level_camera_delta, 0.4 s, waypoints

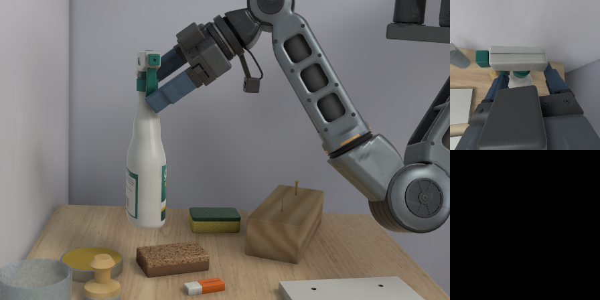R -106 120 935, -79 62 -4, -27 -29 92, 75. Camera 410, 1 22 98, 100 -6 0

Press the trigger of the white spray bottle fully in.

R544497414500522501488
